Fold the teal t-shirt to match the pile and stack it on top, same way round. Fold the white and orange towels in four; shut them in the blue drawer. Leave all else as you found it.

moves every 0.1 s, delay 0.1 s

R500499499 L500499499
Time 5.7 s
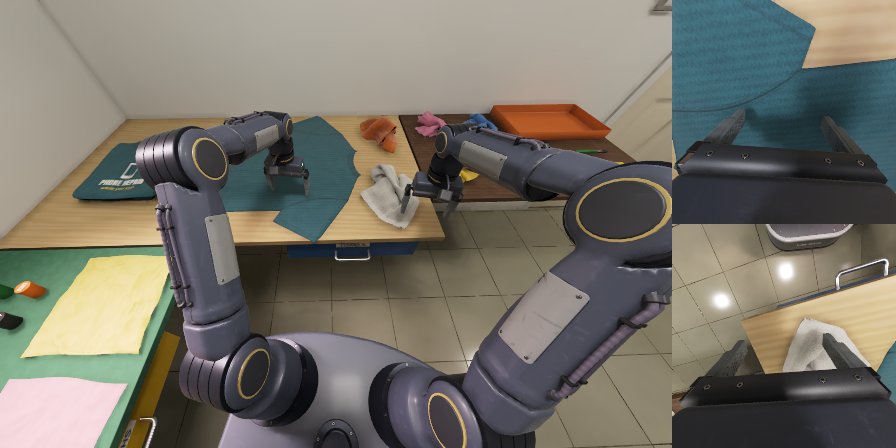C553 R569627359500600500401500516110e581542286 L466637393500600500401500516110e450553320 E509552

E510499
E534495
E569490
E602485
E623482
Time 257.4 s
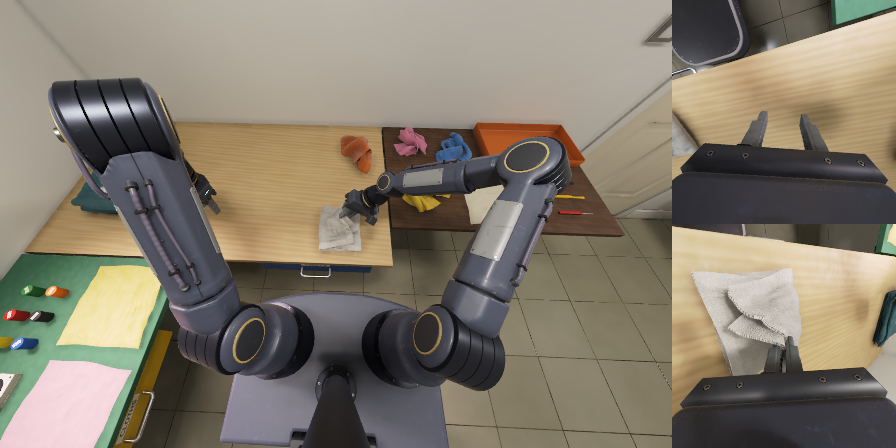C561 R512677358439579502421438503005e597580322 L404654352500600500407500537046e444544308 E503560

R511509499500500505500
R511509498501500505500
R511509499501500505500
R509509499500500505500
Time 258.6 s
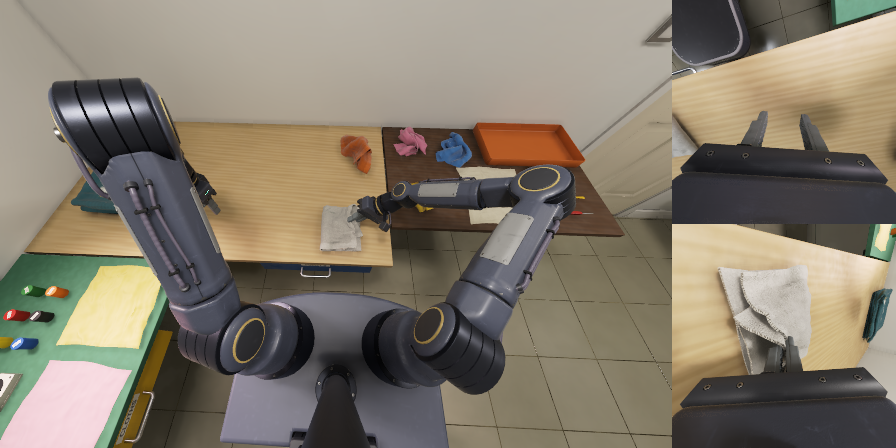C561 R518682358431572503428431503005e607591319 L404654352500600500407500537046e444544308 E503560

R501491498
R501493499
R502494499
R502496499
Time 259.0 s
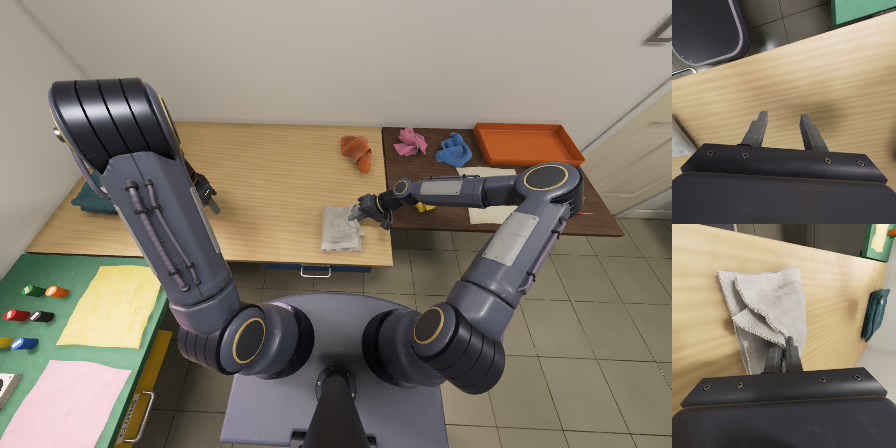C561 R519679358431572502428431503005e607588318 L404654352500600500407500537046e444544308 E503560

R502497498
R502499498501500501500
R503500499
R503502499500500502500
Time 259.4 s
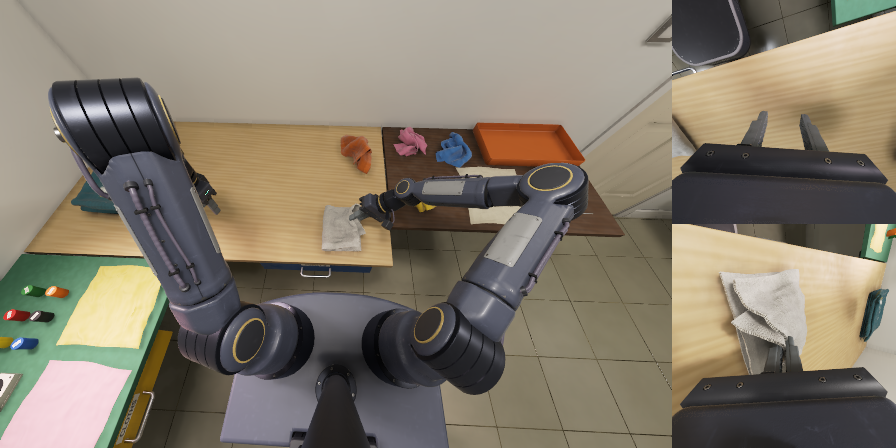C561 R520678358431572503428431503005e608587317 L404654352500600500407500537046e444544308 E503560

R504504498
R505506498
R505507498500500501500
R505509499
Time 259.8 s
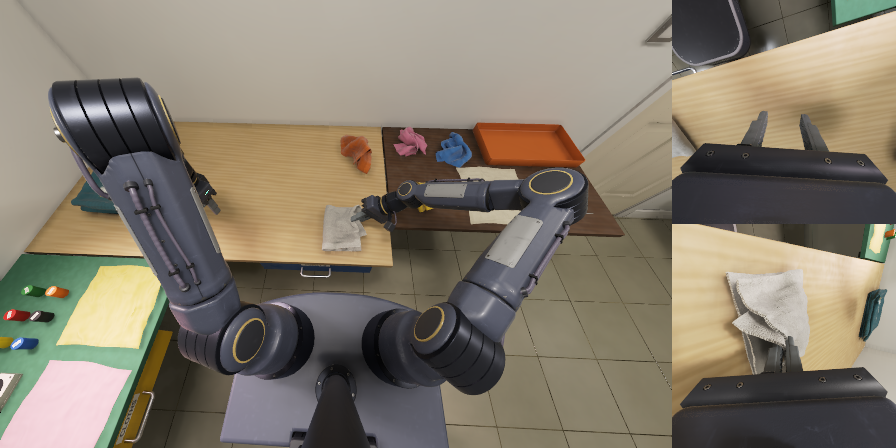C561 R521680357430571503429430503005e610590317 L404654352500600500407500537046e444544308 E503560

R506511499500500502500
R506512498
R506513498
R504509499
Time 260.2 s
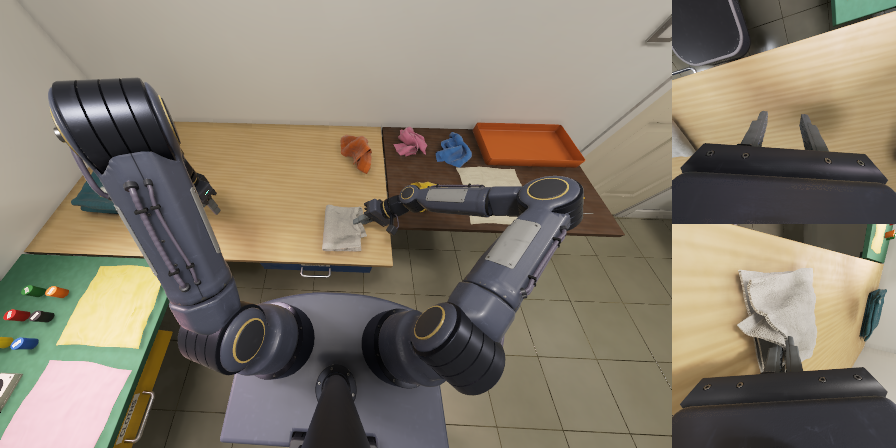C561 R524685357428570503430428503005e613595316 L404654352500600500407500537046e444544308 E503560

hold
hold
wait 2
R500500499500500500513
R501501499500500500529
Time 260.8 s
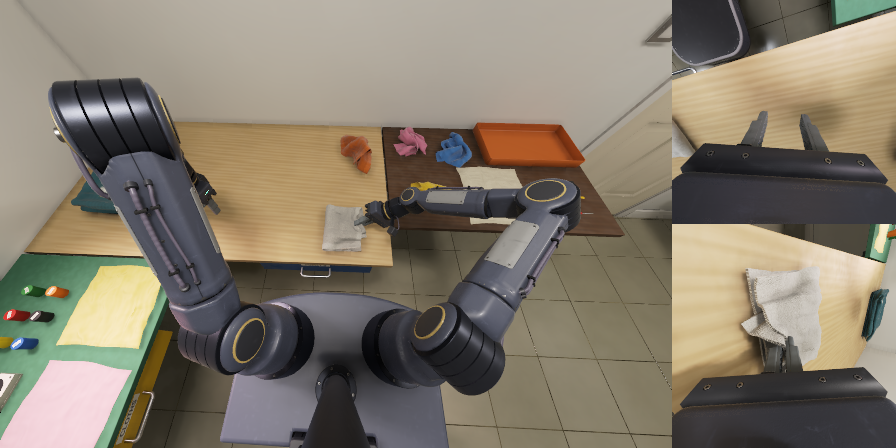C561 R524687357428570503430428503005e613596316 L404654352500600500407500537046e444544308 E503560

hold
R501500499
R501499499
hold
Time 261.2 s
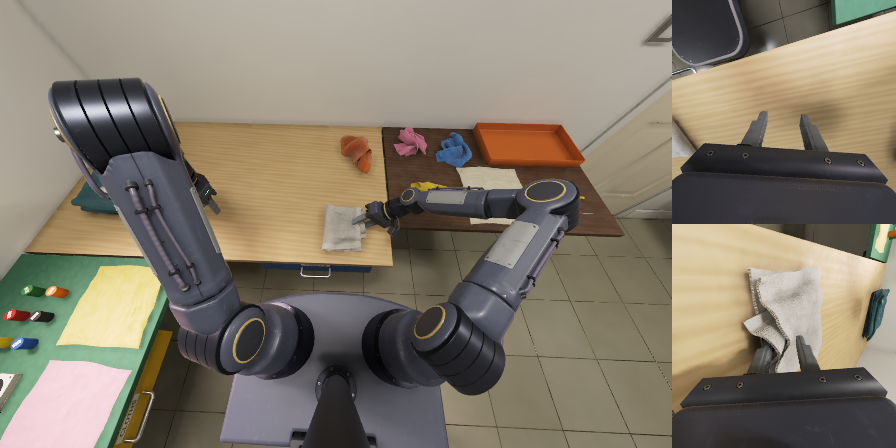C561 R525687357428570503430428503034e613597316 L404654352500600500407500537046e444544308 E503560

R502499498
R502499498
R503499498501500499500
R505499497500500498500
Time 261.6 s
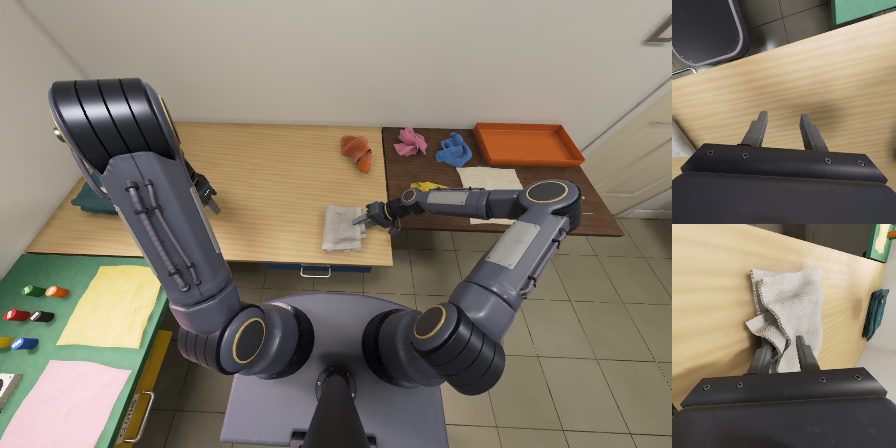C561 R525687357428570503430428503034e614597316 L404654352500600500407500537046e444544308 E503560

R508498496500500497500
R510497496500500497500
R511497495500500497500
R512497494500500497503
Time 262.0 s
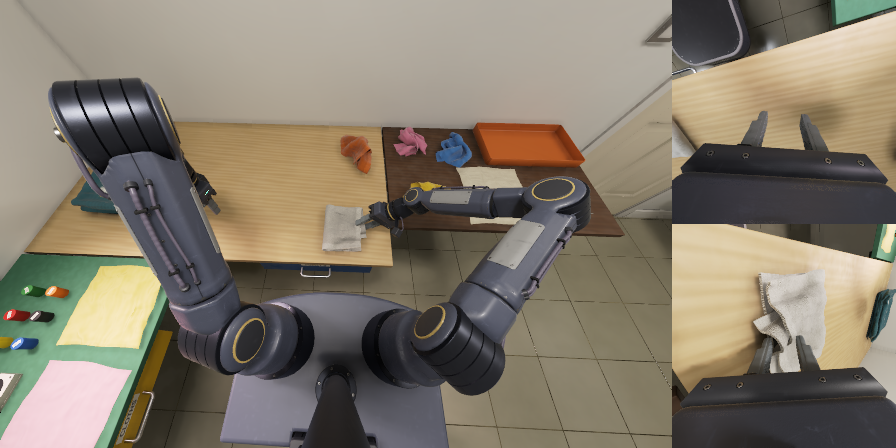C561 R529686355431573503427431503034e614593315 L404654352500600500407500537046e444544308 E503560

R513496495500500497500
R513496495500500497500
R511495495500500497500
R509495495500500497503
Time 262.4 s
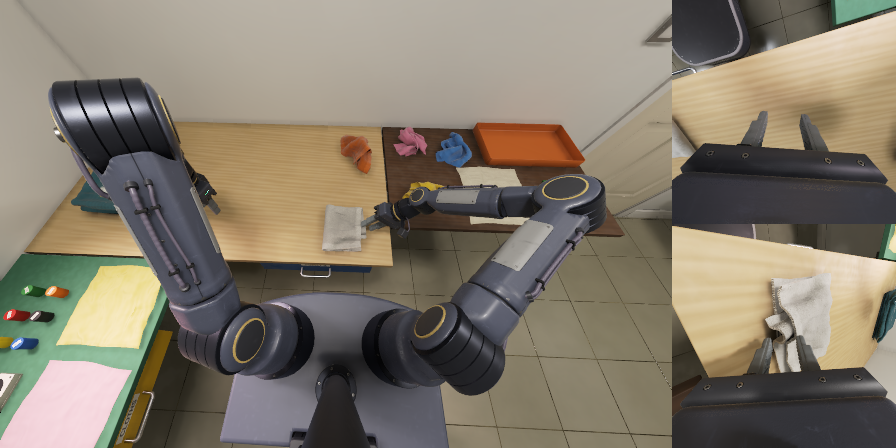C561 R534685354434575503425434503037e615589312 L404654352500600500407500537046e444544308 E503560

R508493496500500494500
R507492495499499492500
R506490496499500490500
R506489496500500490504e483473500
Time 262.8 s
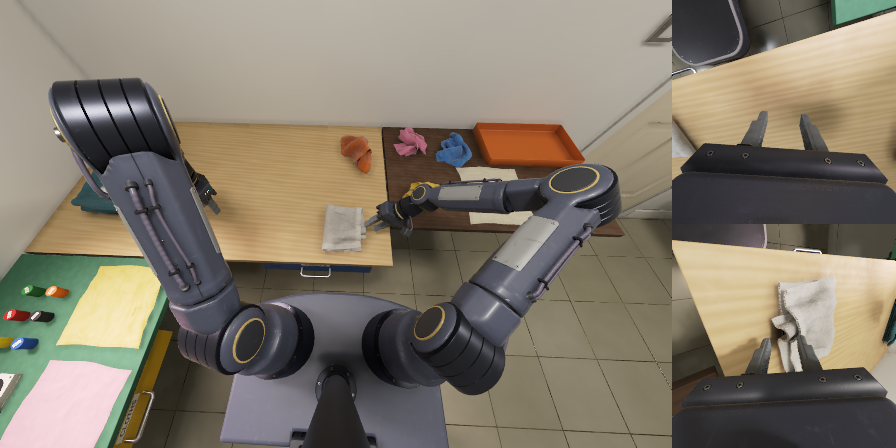C561 R537682352441581502419441503038e612581311 L404654352500600500407500537046e444544308 E503560

R506486496500500490500
R506484496500500490500
R505482496499500490500
R504481496499500490503
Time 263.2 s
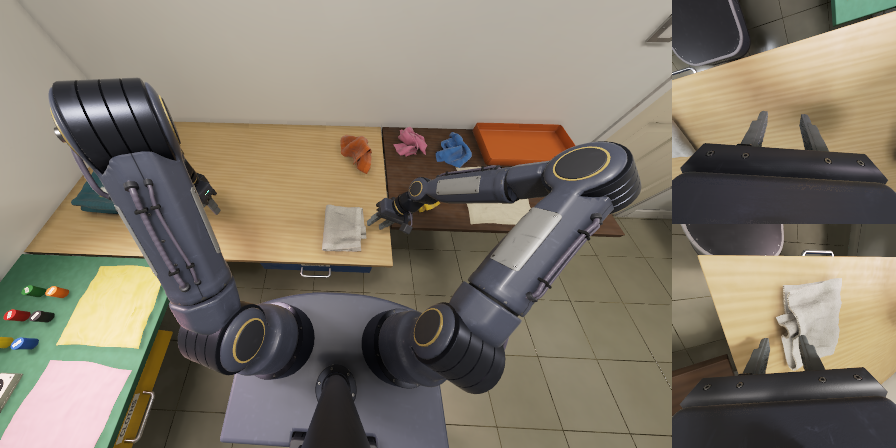C561 R540677351454589502411454503042e605569310 L404654352500600500407500537046e444544308 E503560

R504480496500500490500
R504478495500500489500
R504477496499500489500
R503478497499500491500
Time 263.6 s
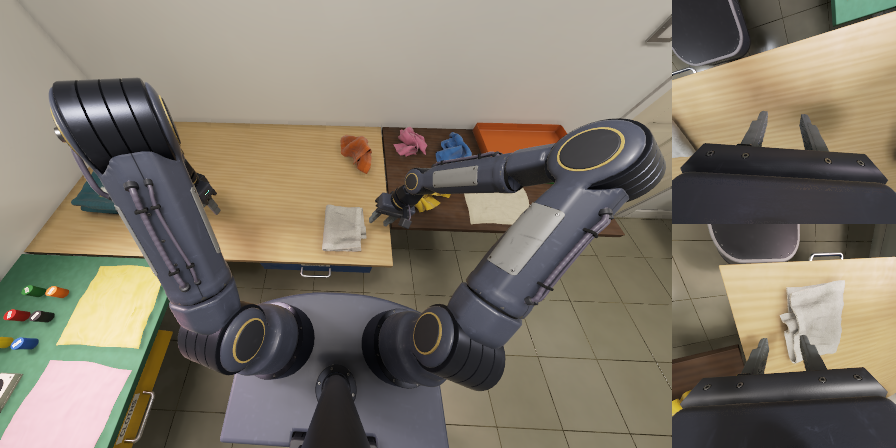C561 R542668349468595502406468504045e595557307 L404654352500600500407500537046e444544308 E503560

R502486498500500494500
hold
hold
R500500499
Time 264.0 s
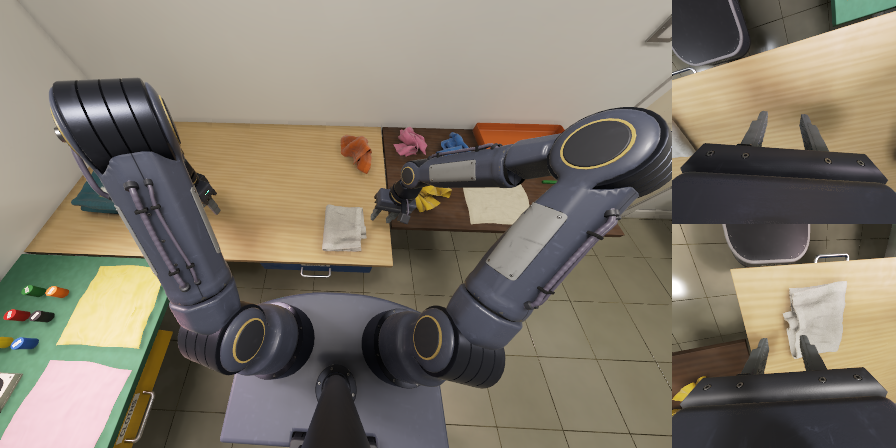C561 R542664349475597501403474504045e590551304 L404654352500600500407500537046e444544308 E503560

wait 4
R500500499
hold
hold
hold
B503501500
R500499499 B511504500
B522508500
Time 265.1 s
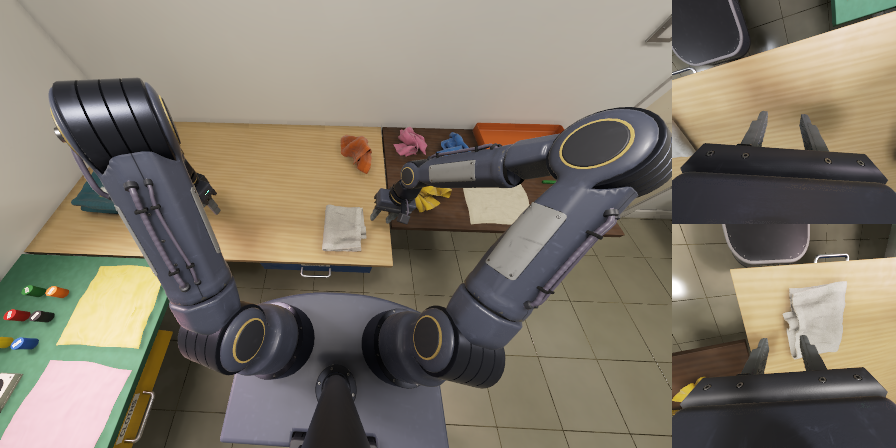C561 R542664349474597501403474504045e590551304 L404654352500600500407500537046e444544308 E503560

B534511501
B545515501
B553518501
B559520501
